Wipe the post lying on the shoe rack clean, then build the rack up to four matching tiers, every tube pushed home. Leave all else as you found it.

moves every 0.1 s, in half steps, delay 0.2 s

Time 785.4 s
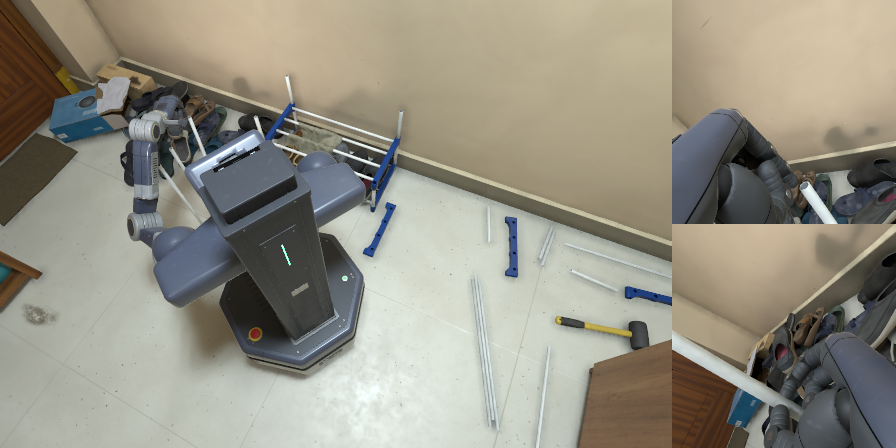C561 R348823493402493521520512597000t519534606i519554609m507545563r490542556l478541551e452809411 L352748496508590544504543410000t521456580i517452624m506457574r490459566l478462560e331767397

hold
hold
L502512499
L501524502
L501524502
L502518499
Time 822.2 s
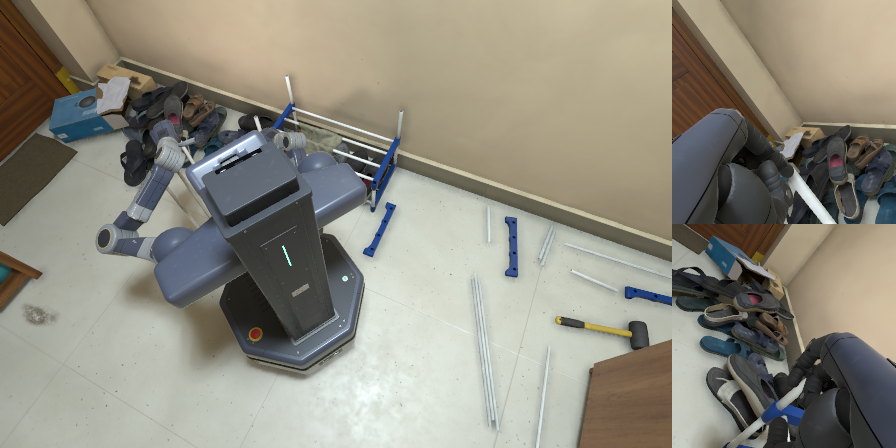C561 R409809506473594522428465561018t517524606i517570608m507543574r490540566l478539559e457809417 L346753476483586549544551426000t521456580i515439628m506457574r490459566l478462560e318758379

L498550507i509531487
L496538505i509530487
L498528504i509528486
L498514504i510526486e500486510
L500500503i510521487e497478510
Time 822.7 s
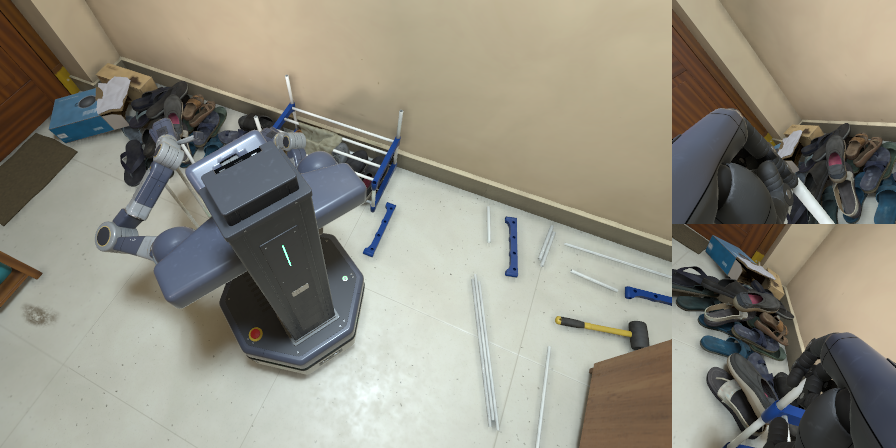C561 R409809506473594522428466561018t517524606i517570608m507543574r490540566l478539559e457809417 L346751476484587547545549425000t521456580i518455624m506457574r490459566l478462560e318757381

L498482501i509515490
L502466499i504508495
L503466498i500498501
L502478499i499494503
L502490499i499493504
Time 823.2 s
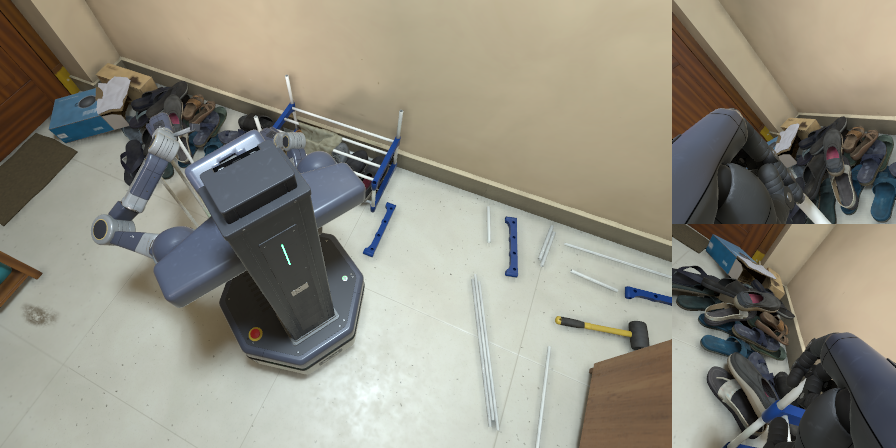C561 R409809506474594522428466561018t517524606i517570608m507543574r490540566l478539559e456810418 L346747477486589543546544423000t521458581i520467618m506457574r490459566l478462560e318751384

Li498492504
hold
L500500500i499496501
hold
hold
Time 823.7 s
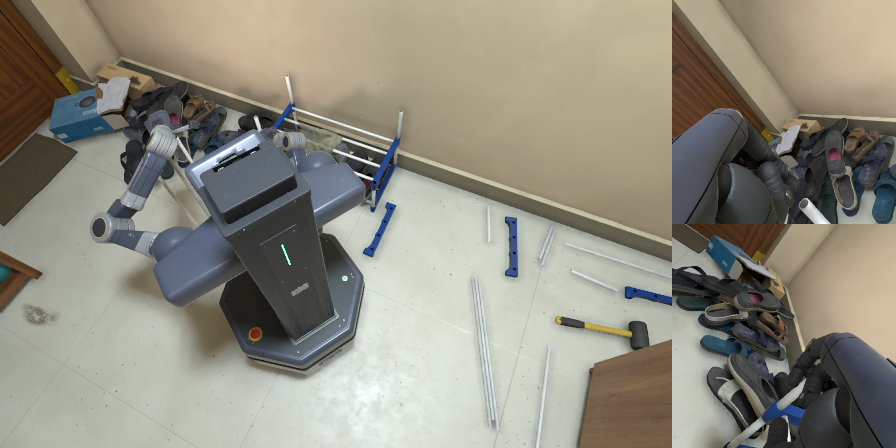C561 R409809506474594522428466561018t517524606i517570608m507543574r490540566l478539559e456810418 L346744477486589543546544423000t521457580i518456623m506457574r490459566l478462560e318749385

Li499495502
Lt505495503i498483505m500500505
Lt519480508i496452504m499492528r500501515l500500505
Lt530466507i503425490m497452550r498481544l497496525
Lt530457498i508423474m498407534r494432550l488463544
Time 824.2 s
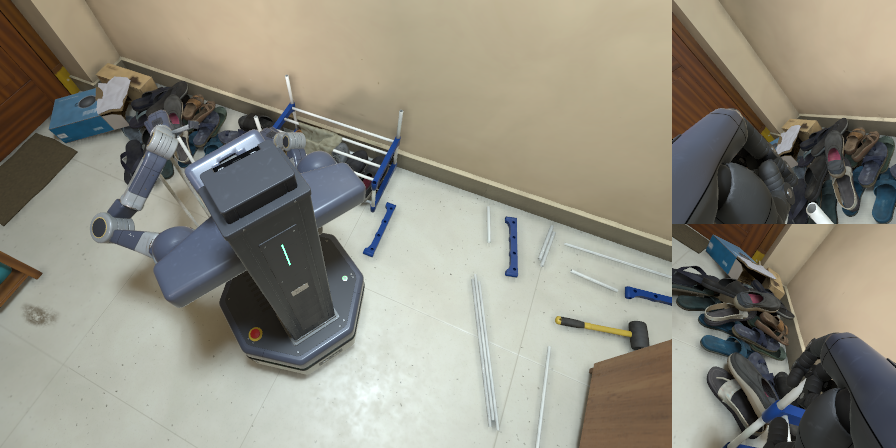C561 R409809506474594522428466561018t517524606i517570608m507543574r490540566l478539559e457810418 L346745477486589543546544423000t523454582i517447626m506457577r490460567l478462560e318749385

Lt519457486i510447472m499404504r493402521l485425528
Lt506470484i508475480m500437481r495419493l486424504
Lt501485488i504492492m501477485r498460482l489453486
Lt495495497i502497496m501490491r500489491
Lm500494494r500493494l498493493
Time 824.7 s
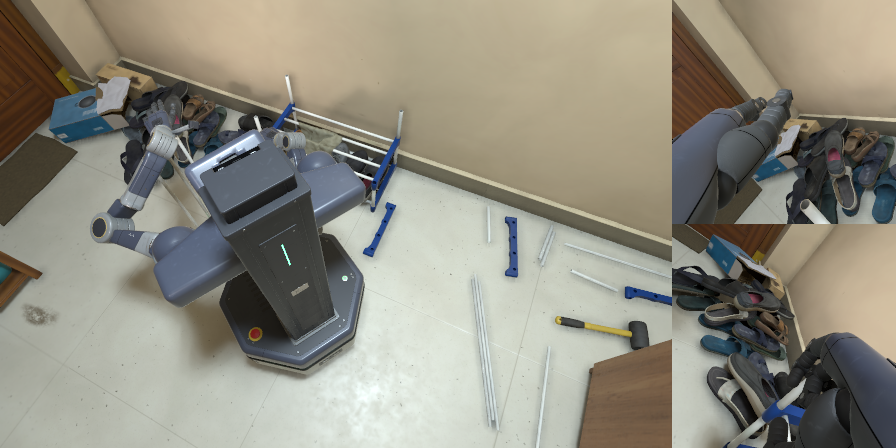C561 R409809506474594522428466561018t517524606i517570608m507543574r490540566l478539559e457810418 L346745477486589543546544423027t559399576i525360601m504354609r483366607l462389596e318749385

Lt497499500r500494495
Lt499500500r500495495l499496495
L500508503500498500500
L499524508500492503500
L495546516499486506500
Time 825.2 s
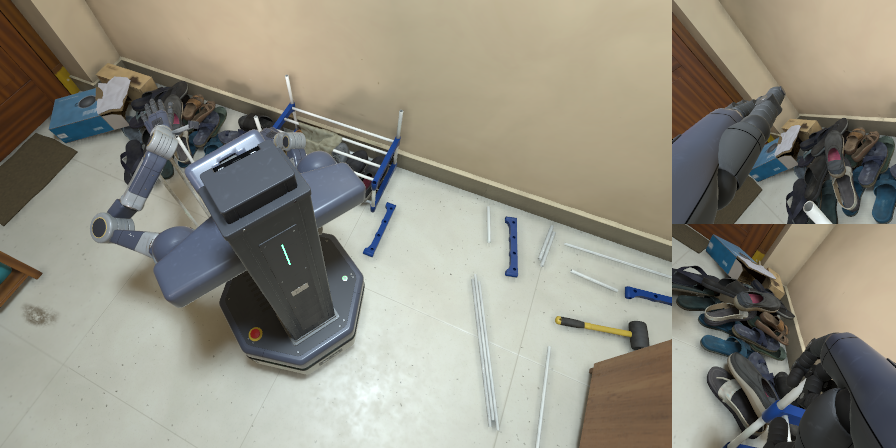C561 R409809506474594522428466561018t517524606i517570608m507543574r490540566l478539559e457810418 L346745477486589543546544423028t555396574i526360601m504347602r483356598l460377586e318749385

L492570526497480510500e516520521
L490584530497478510500e517520522
L492582526499480508500
L496564518500486507500
L499540508501492504500
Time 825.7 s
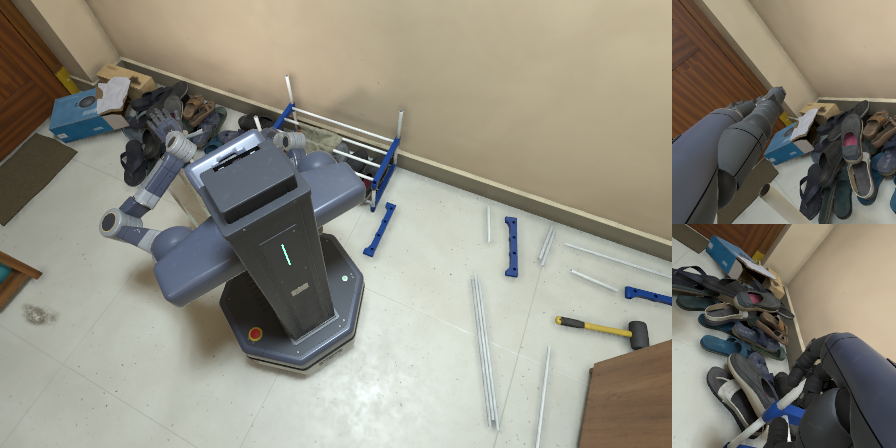C561 R409809506474594522428466561018t517524606i517570608m507543574r490540566l478539559e457809417 L343762483474589538555546430028t556396575i526360601m504347602r483355597l460377585e321753389

L500520503
hold
hold
hold
hold
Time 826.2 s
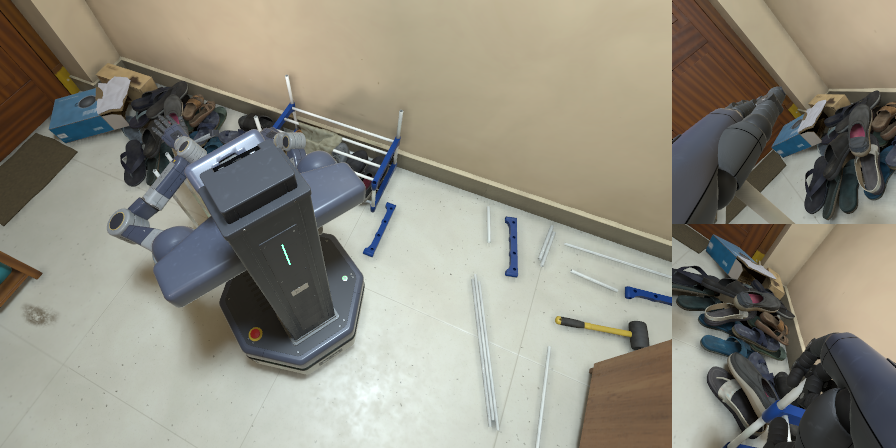C561 R409809506474594522428466561018t517524606i517570608m507543574r490540566l478539559e457810418 L342770485470588536557548433028t556396575i526360601m504347602r483355597l460377585e323758391

hold
L499498498
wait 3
L501504492
L503510488
L502514489
L501514494
L502514496
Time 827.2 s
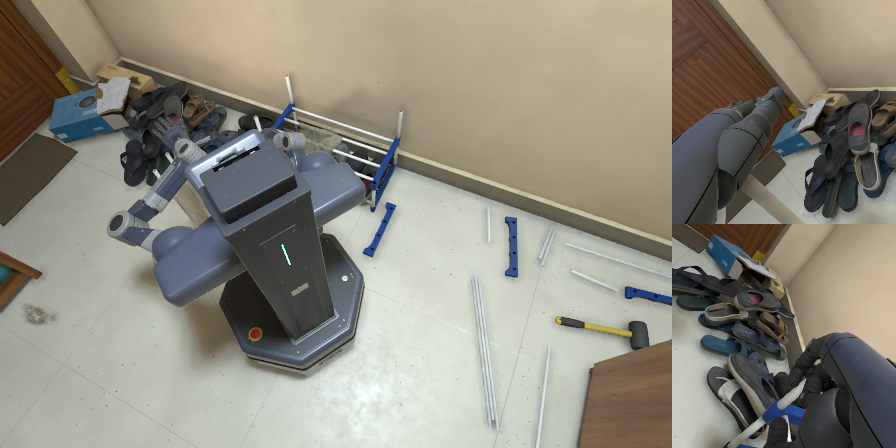C561 R409809506474594522428466561018t517524606i517570608m507543574r490540566l478539559e457810417 L343771483470588537557548433028t556396575i526360601m504347602r483355597l460377585e323759390

L502518499497500500500
L501520504
L502520509
L502520509
L502522509
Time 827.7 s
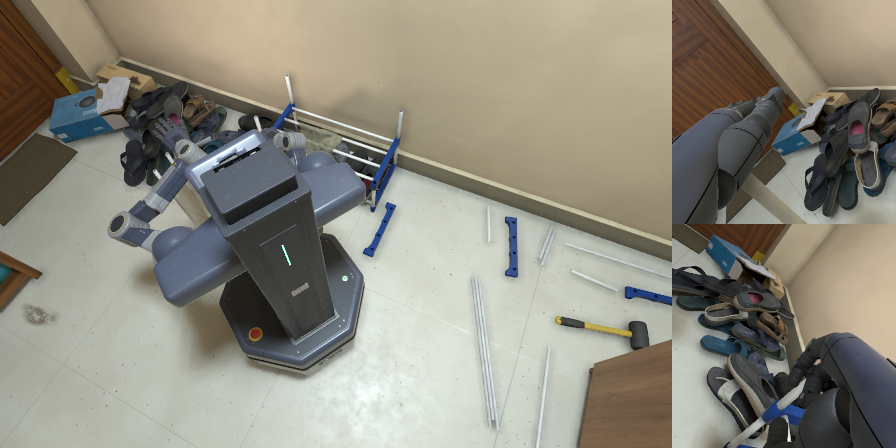C561 R409809506473594522428466561018t517524606i517570608m507543574r490540566l478539559e457810417 L343772483469588536557547433028t556396575i526360601m504347602r483355597l460377585e323760389

L502526506e503506500
L503532500e498506494
L502538499e500512493
L502542499
L502548499
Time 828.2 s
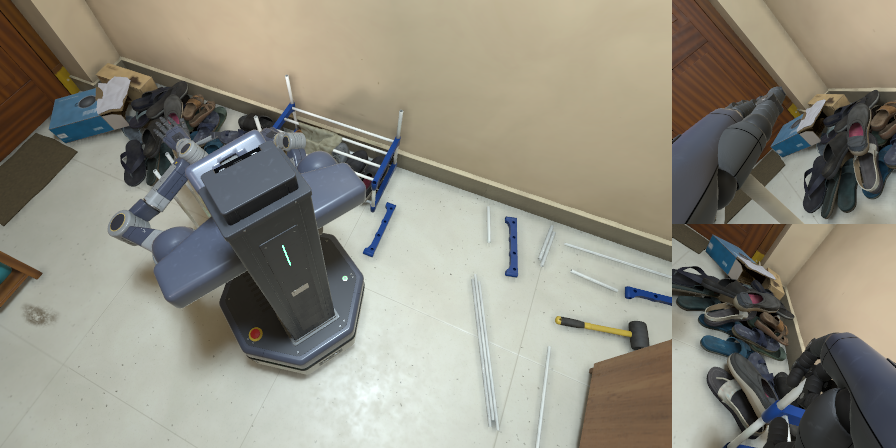C561 R409809506473594522428466561018t517524606i517570608m507543574r490540566l478539559e457810417 L343772485469588537557548433028t556396575i526360601m504347602r483355597l460377585e324759390

L500552500
L500554500
hold
L498556501
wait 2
L498558504
L496560505
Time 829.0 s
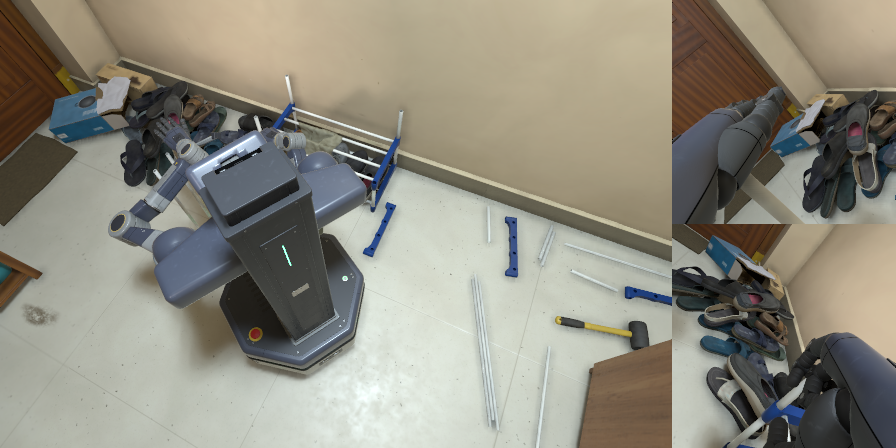C561 R409809506473594522428466561018t517524606i517570608m507543574r490540566l478539559e457810417 L343772484470588537557548433028t556396575i526360601m504347602r483355597l460377585e324760390

L496560505
L498562507
L498562507
L495562506
hold
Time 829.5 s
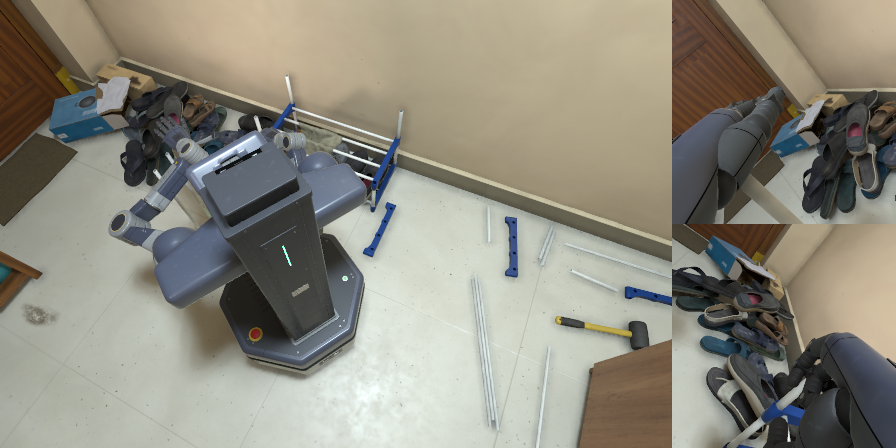C561 R409809506473594522428465561018t517524606i517570608m507543574r490540566l478539559e457810417 L343772485470588537557548433028t556396575i526359601m504347602r483355597l460377585e324760391

L494560505
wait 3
L498564504
L498566504
L498570504
L498572504i501497496
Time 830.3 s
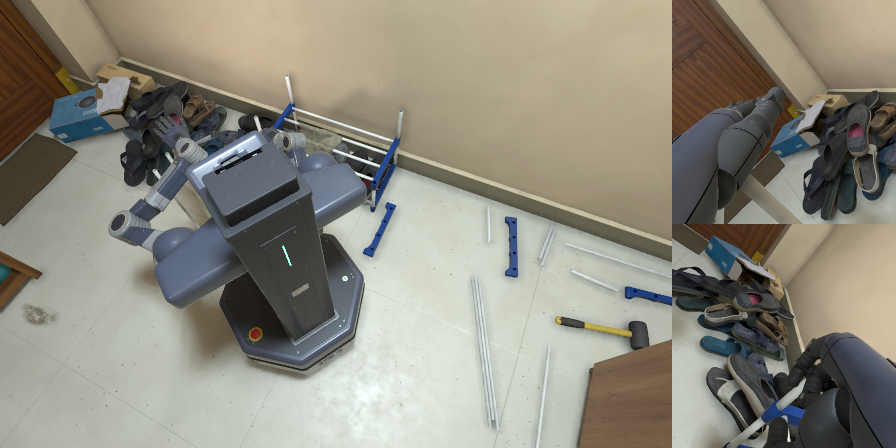C561 R409809506473594522428465561018t517524606i517570608m507543574r490540566l478539559e457810418 L343772486470588537557548433028t556396575i526359601m504347602r483355597l460377585e324760391

L498576504
L498578504
L498578501
L497506502499500498500
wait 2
L500502500
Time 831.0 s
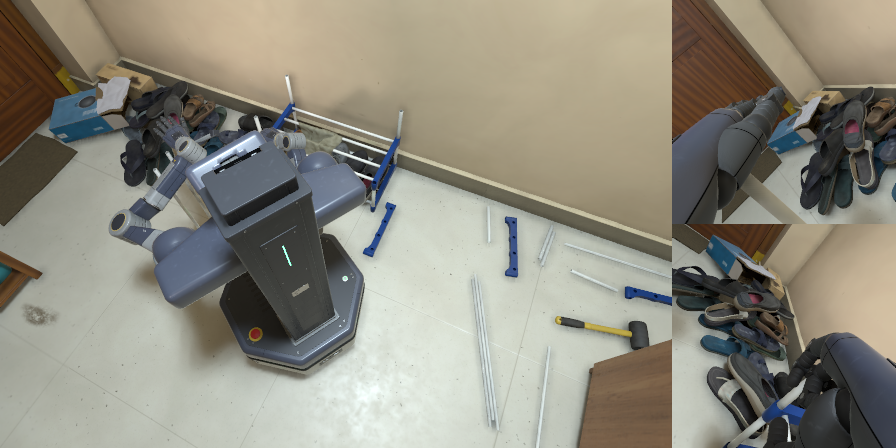C561 R409810506474594521428466561018t517524606i517570608m507543574r490540566l478539559e457810417 L343771486472589535557545432029t556396575i527359600m504347602r483355597l460377585e324760391

hold
hold
L502496496502500503500
L502490493
L504490485502500503500
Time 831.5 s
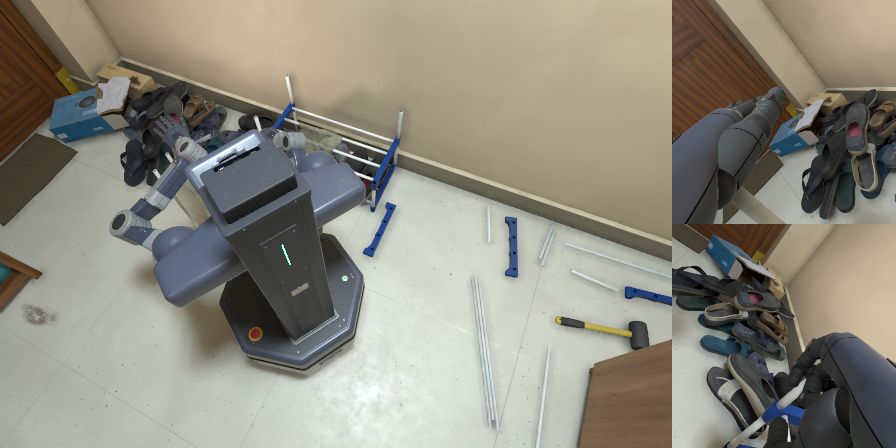C561 R409809506474594522428466561018t517524606i517570608m507543574r490540566l478539559e456810418 L342772486470588536557547433029t556396575i527359600m504347602r483355597l460377585e324760391

L503498478
L502508483
L501514494e498504494
L503520500e500504497
L501528502e502510496
